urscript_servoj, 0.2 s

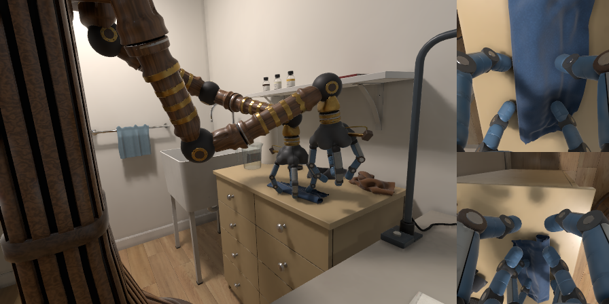R joints -43 26 67 108 -21 -107 -167, 646 -327 259, 17 0 -99, -69 71 -12, 50, tips 0 -35 179, 35 0 179, 0 35 179, -35 0 179. L joints 3 63 -98 71 64 -74 -58, 641 -145 167, 3 0 -100, 66 75 2, 87, tips 0 53 179, 52 0 179, 0 -53 179, -54 0 179. Torso joints 464. Base. Camera 0 -781 494, 48 86 -18, 86 -50 -7
servoj([-0.7534, 0.4540, 1.1699, 1.8803, -0.3649, -1.8716, -2.9083]) # right
rq_move(190) # right
set_thumb([0.000, -0.035, 0.179]) # right
set_index([0.035, 0.000, 0.179]) # right
set_middle([0.000, 0.035, 0.179]) # right
set_ring([-0.035, 0.000, 0.179]) # right
servoj([0.0524, 1.0910, -1.7024, 1.2329, 1.1166, -1.2954, -1.0122]) # left
rq_move(142) # left
set_thumb([0.000, 0.053, 0.179]) # left
set_index([0.052, 0.000, 0.179]) # left
set_middle([0.000, -0.053, 0.179]) # left
set_ring([-0.054, 0.000, 0.179]) # left
set_torso([0.464])
set_base([0.000, 0.000, 0.0000])

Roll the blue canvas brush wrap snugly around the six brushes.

rq_move(189) # right
set_middle([0.000, 0.034, 0.179]) # right
rq_move(153) # left
set_thumb([0.000, 0.049, 0.179]) # left
set_index([0.047, 0.000, 0.179]) # left
set_middle([0.000, -0.049, 0.179]) # left
set_ring([-0.050, 0.000, 0.179]) # left
